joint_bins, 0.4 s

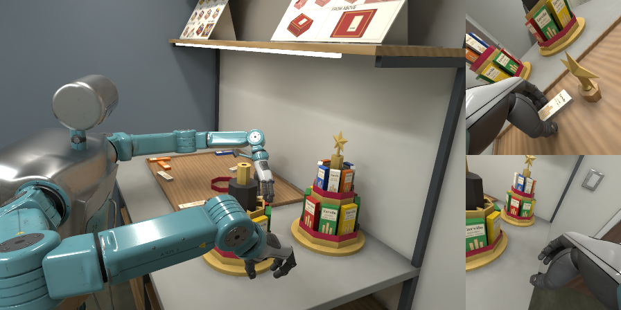R joints 134 63 -111 90 115 -53 11, 608 -299 123, -7 34 -94, 96 28 3, 34, tips 15 22 125, 22 71 126, 4 72 126. L joints 101 37 -76 51 112 -76 -59, 672 260 20, 0 0 -100, -34 94 0, 43, tips 15 -18 124, 21 -76 125, 4 -76 125. Torso joints 160. Base. Camera 511 -876 568, 4 95 -32, 100 -3 3

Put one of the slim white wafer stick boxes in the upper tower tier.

128 128 128 128 128 128 128 91 128 128 128 128 128 128 128 128 128 128 128 128 129 128 128 129 89 128 124 128 128 132 128 128 132 128 128 128 128 128
